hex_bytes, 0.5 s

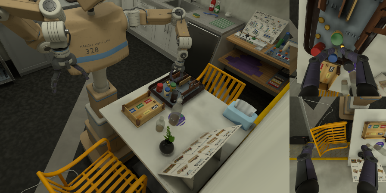R -285 541 583, 0 100 0, 78 0 62, 126, tips 0 -74 146, 0 74 147. L 282 864 1025, -3 100 0, 91 3 -41, 12, tips 0 14 146, 0 -15 146. Base. Camera 1947, 5 72 69, 100 -6 0

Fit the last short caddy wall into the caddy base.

7FF806800800800800000800800800800800800D1FA3188C7BD7FCBF6E72800800800800800800800800800
